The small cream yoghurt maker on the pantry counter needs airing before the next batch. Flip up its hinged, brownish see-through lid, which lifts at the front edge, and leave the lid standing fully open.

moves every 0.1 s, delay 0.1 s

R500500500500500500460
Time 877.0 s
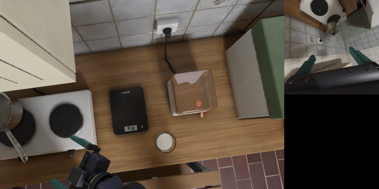C582 R449660228424557531462500408110e560604106

R505502500502498498460
R512507500504496496460
R523513501508492492500
R533520501511489488500
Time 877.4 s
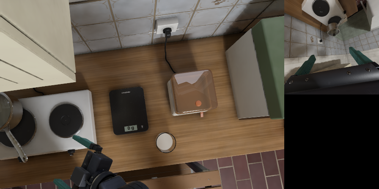C582 R452661228424558531465504407107e560604106

R545526503516485483464
R555533503519482479500
R563537504522479476500
R567540504524477474500
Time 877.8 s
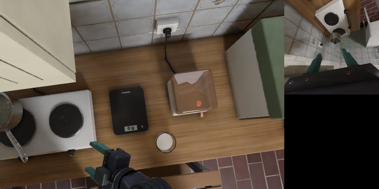C582 R468670230431566530486528405060e562604103

R569541506525476474500
R570542506525476473500
R571542507524476473500
R570542507525476473500
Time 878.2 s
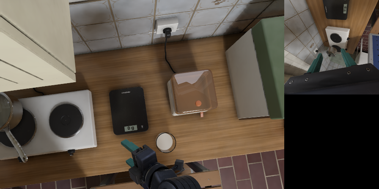C582 R492685232444576534524554420060e563604099

R570542509525476473500e506500495
R569542509525476473500e507500497
R567541510524477473500
R564540510523478474500
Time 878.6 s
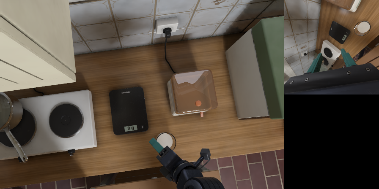C582 R519701236459579545567560456060e565604096

R558538510522480476500
R549533509519483480500
R541528508516485483500
R537525508514486484500
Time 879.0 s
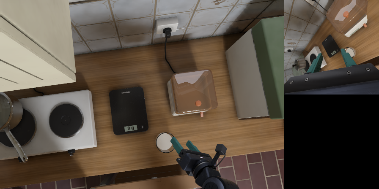C582 R537713239467576556587548487060e567604099

R533523508513488486500
R529522508512489487500
R527521508511490488500
R526521508511489488500
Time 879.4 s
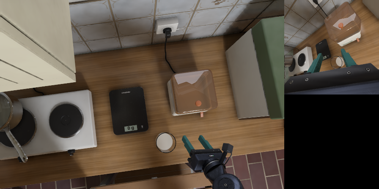C582 R547721242470572562593535504060e567604103

R525521508511489488500
R523522509511489488500
R523522510511490488500
R521524512511490488500
